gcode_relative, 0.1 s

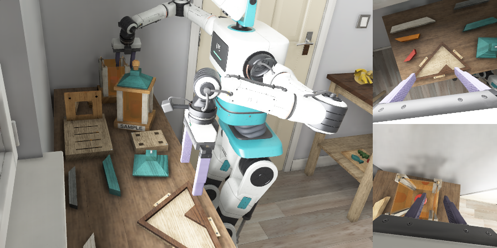R 466 -487 157, 5 -42 -91, -99 -14 1, 58. L 344 499 235, 6 0 -100, 2 -100 0, 128. Base. Camera 553 1229 816, -21 -84 -49, -98 20 8

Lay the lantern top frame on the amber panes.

T1 G91 G1 X0.4 Y-0.1 Z10.8
